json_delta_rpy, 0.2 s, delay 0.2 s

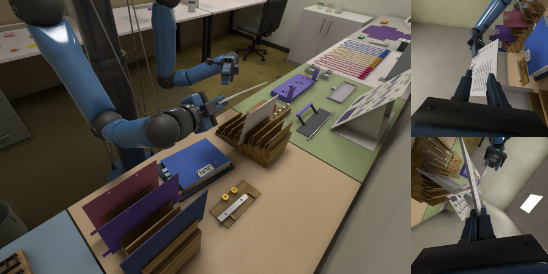R 536 45 304, -12 98 -15, -66 4 75, 8. L 394 231 260, 56 -82 12, 14 -5 -99, 32. Base. Camera 869 -364 656, -50 53 -68, 70 72 5

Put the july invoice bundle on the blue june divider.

{"right": {"position": {"x": 3.8, "y": -6.3, "z": 1.0}, "rotation": {"roll": 0.3, "pitch": 7.5, "yaw": -0.8}, "grip": 0.00}, "left": {"position": {"x": 11.4, "y": -20.2, "z": -6.7}, "rotation": {"roll": -1.8, "pitch": -4.8, "yaw": 0.2}}}
